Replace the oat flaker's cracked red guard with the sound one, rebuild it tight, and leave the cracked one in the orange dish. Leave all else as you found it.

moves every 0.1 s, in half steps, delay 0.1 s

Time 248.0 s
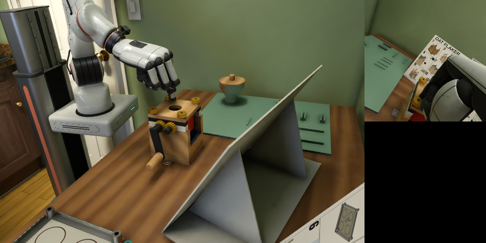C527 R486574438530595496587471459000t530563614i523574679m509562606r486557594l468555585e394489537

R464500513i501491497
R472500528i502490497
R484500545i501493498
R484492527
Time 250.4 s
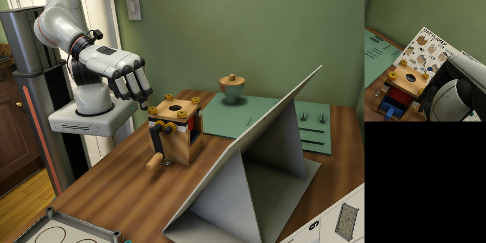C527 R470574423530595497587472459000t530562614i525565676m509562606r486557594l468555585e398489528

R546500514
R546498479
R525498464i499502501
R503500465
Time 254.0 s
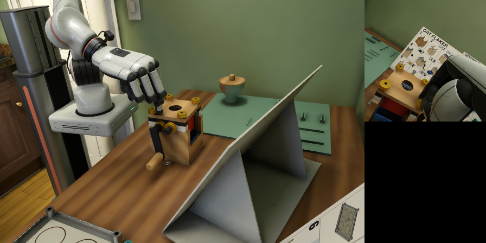C527 R478574418530595497587472459000t530563614i523575679m509562606r486557594l468555585e400489522

R469500482i501493498
R460500488i501491498
R461500522i502490497
R467498551i501497499
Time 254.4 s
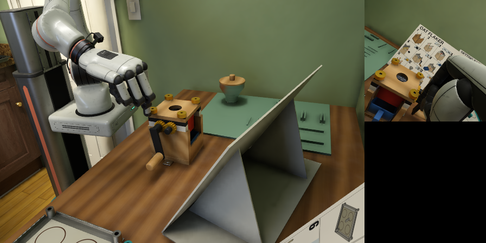C527 R470574415530595496586471459000t530563614i524568677m509562606r486557594l468555585e400490521

R482498543i500501500
hold
Ri499502501
hold
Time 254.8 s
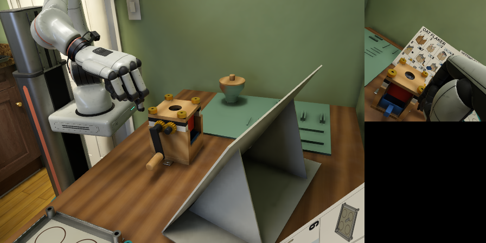C527 R467574422530595496586471459000t530562614i525565676m509562606r486557594l468555585e398489528

R505498505
R528498526
R554498541
R563500517
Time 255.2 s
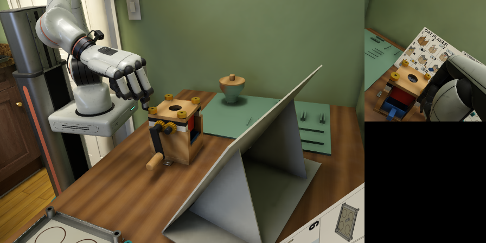C527 R471574425530595497587472459000t530563614i524567677m509562606r486557594l468555585e398489529

R556498484
R531500463
R506498461
R484498470
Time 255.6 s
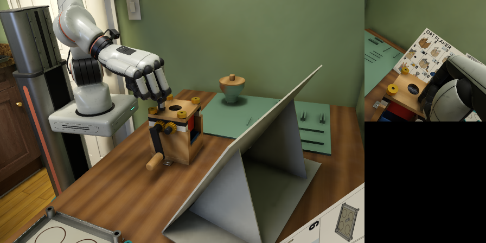C527 R481574421529596497587473459000t530563614i524568677m509562606r486557594l468555585e399489525

R471498480
R471498484
R473500484i501497499
R467500482i501496499
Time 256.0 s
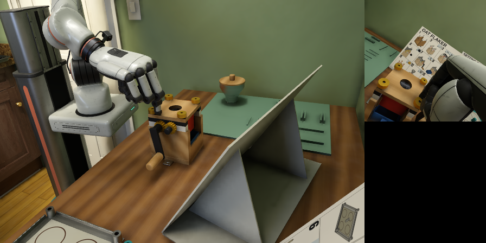C527 R477574417530595497587471459000t530563614i523576679m509562606r486557594l468555585e400489522

R458500488i501495499
R461500522i501494498
R471498555i501494498
R503496566i500497499
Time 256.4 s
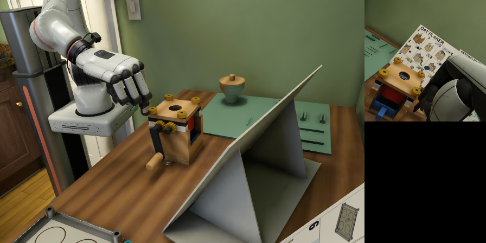C527 R469574418530595496586471459000t530563614i524569677m509562606r486557594l468555585e399489523

R536498555
R558502524i500501500
R568500492
R567500474
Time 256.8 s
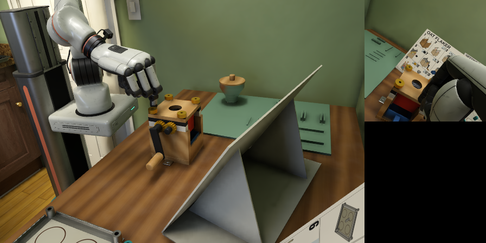C527 R477574426529596496587472459000t530563614i525567676m509562606r486557594l468555585e397489531

R564498467
R560498467
R559498471
R554498470
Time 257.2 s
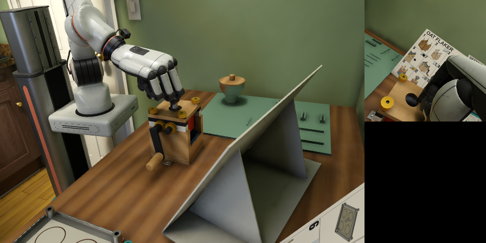C527 R491574420529596497587473459000t530563614i525568676m509562606r486557594l468555585e402490521

R548498467
R525498464
R503498465i499505502
R488496471
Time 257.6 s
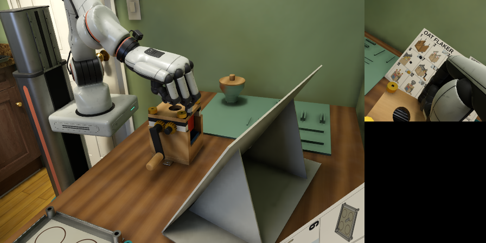C527 R499574412529596497587473459000t530563614i525569677m509562606r486557594l468555585e407491512

R485498478i499502501
R481496482i500496499
R478498485i501494498
R470498486i501493498
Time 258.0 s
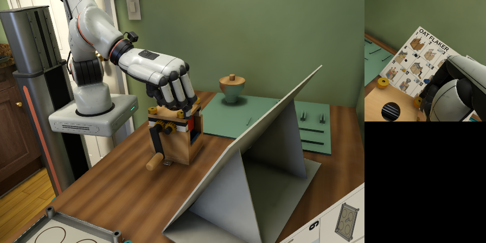C527 R496574408530595497587472459000t530563614i523575679m509562606r486557594l468555585e407492509

R460500492i501491497
R459500522i501492497
R471498555i500497499
R509496565i500502501
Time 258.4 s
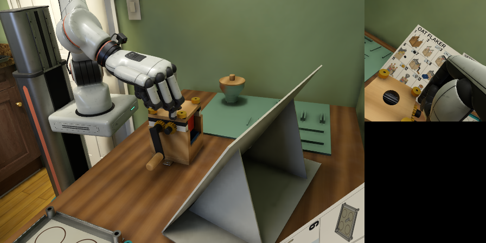C527 R488574409530595496586471459000t530563614i525565675m509562606r486557594l468555585e405492511

R546498554
R563500519
R557498486
R531500465
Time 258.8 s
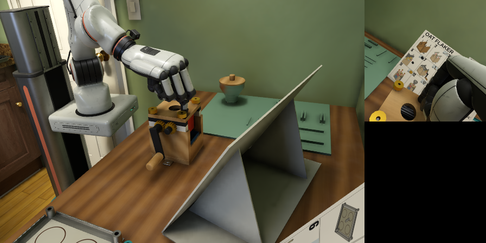C527 R498574417529596496587472459000t530563614i525567677m509562606r486557594l468555585e404490517

R506498461
R484496470
R471498482
R471498484
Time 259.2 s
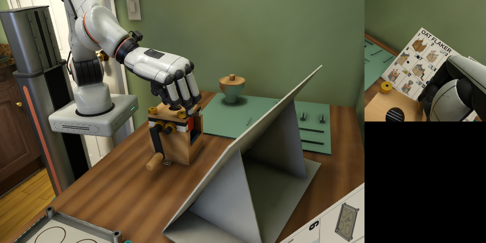C527 R499574410529596497587472459000t530563614i524570678m509562606r486557594l468555585e407492510

R471498482
R465498483i500493498
R460500490
R461500522i501492497
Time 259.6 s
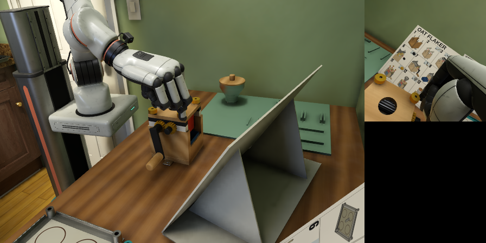C527 R492574406530595496587471459000t530563614i524571678m509562606r486557594l468555585e407492509

R467498551i500497499
R480496541i500501500
R492498515i500502501
Ri500503501
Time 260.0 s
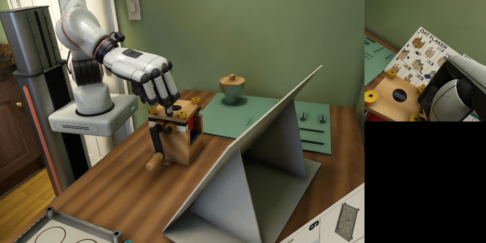C527 R487574413530595496586471459000t530562614i525565676m509562606r486557594l468555585e403490516

Ri500502501
R505498505i499502501
R528498526
R552498541
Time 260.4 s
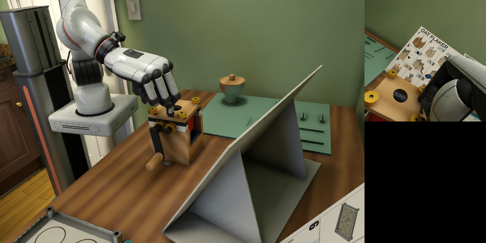C527 R488574413530595496587472459000t530563614i525567677m509562606r486557594l468555585e403490516

R563498519
R554498484
R531500463
R506498461
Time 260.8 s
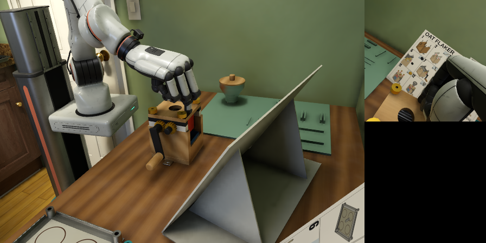C527 R500574415529596497587472459000t530563614i525566676m509562606r486557594l468555585e406491514

R484496470
R471498482
R469498484
R469500482
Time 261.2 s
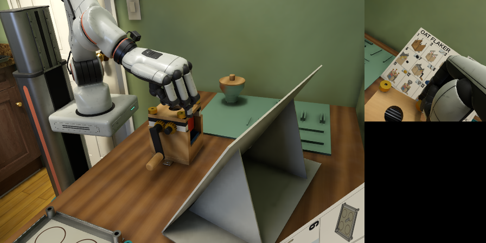C527 R498574409530595497587472459000t530563614i524573678m509562606r486557594l468555585e407492510

R463500481
R456500488i501492498
R459498522i501493498
R471498555i500499500
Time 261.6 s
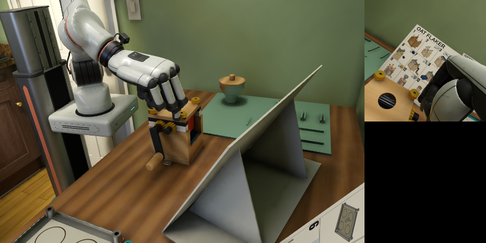C527 R490574406530595497586471459000t530563614i525567677m509562606r486557594l468555585e406492509

R509498565i500501500
R546498556
R564500521
R556498484i500500501
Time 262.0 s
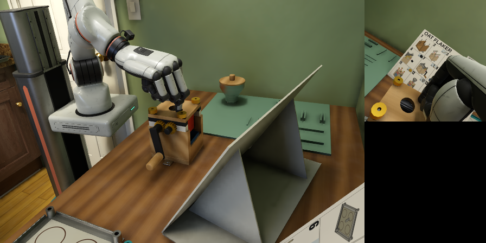C527 R494574418530595496587471459000t530563614i525567676m509562606r486557594l468555585e403490518

R531500463
R505498461i499500500
R484498470i499502501
R473498482
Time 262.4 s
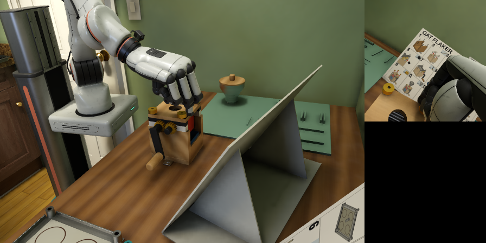C527 R500574411529596497587472459000t530562614i525566676m509562606r486557594l468555585e407492511

R471498484i501500500
R469498482i501496499
R465498483i501496499
R460500488i501490497
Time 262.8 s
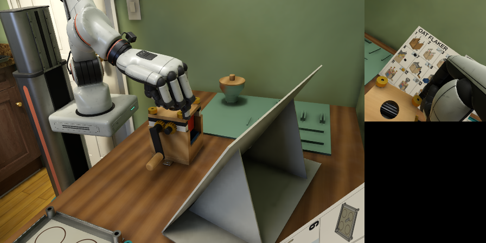C527 R495574407530595496587471459000t530563614i524576679m509562606r486557594l468555585e407492509

R461500522
R470498557
R501496579i499500500
R533498586i500501500
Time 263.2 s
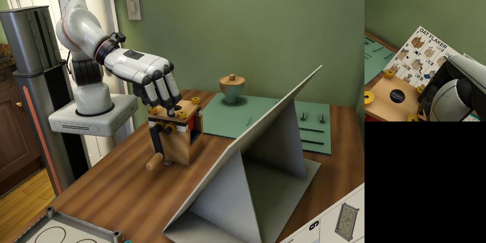C527 R488574413530595496586471459000t530563614i525566676m509562606r486557594l468555585e404491514

R544500593
R542498593
R549496586
R559498570
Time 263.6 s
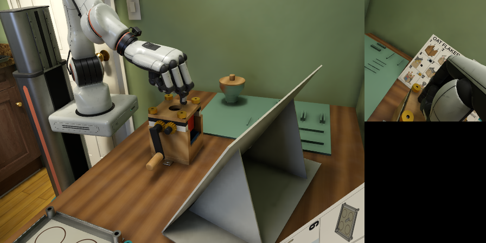C527 R497574433530595496586471459000t530563614i525567676m509562606r486557594l468555585e399489527

R558500526
R548498485
R525498464
R501498464
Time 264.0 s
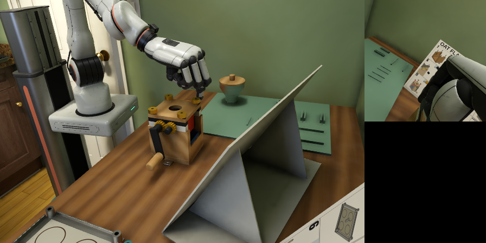C527 R508574436529596496587472459000t530563614i525567676m509562606r486557594l468555585e400489527

R490498469i499503501
R484498474i499503501
R479498479i499502501
R473498482i500499500
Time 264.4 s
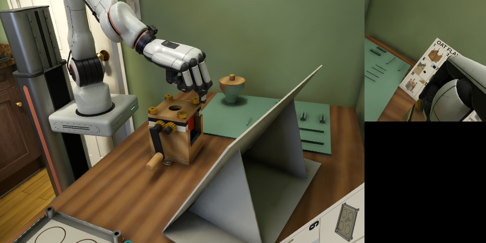C527 R507574431529596497587472459000t530563614i523575679m509562606r486557594l468555585e403489523

R465500483i500495499
R462500489i501492498
R462498520i501492498
R469498549i501495498
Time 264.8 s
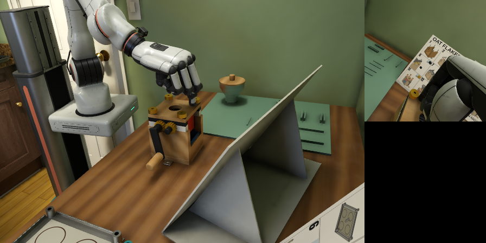C527 R500574428530595497587471459000t530563614i524570678m509562606r486557594l468555585e402489523

R480498541i500499500
hold
Ri500501500
hold
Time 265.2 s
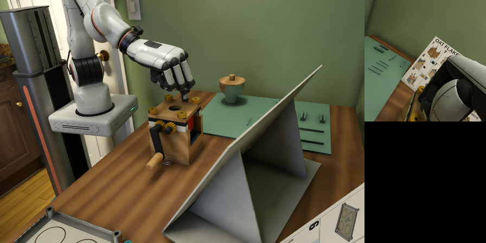C527 R497574435530595496586471459000t530563614i524568677m509562606r486557594l468555585e398489530

R503498506
R526500525i500498500
R552500539
R563500517
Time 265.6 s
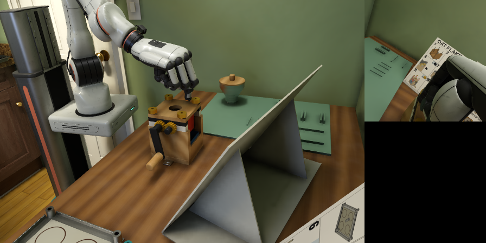C527 R499574437530595497587472459000t530563614i525567676m509562606r486557594l468555585e398489530

R556498484i500502501
R531500463
R505498461
R484496470
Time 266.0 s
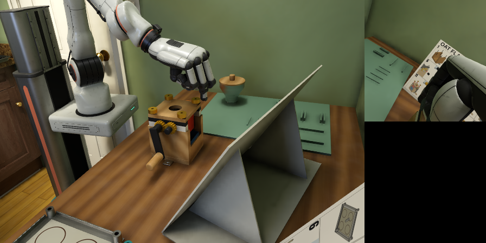C527 R510574434529596497587473459000t530563614i525567677m509562606r486557594l468555585e402489524

R473498480
R469500484
R471500484i500495499
R465500481
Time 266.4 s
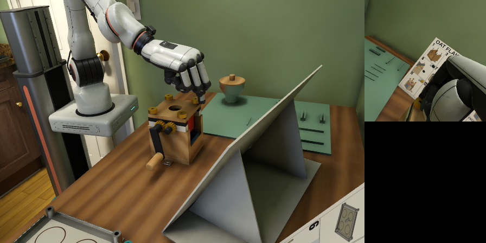C527 R506574430530595496587471459000t530563614i524575679m509562606r486557594l468555585e403489523

R460500488
R459500522i502489496
R471498555i501496499
R509498565i500498500
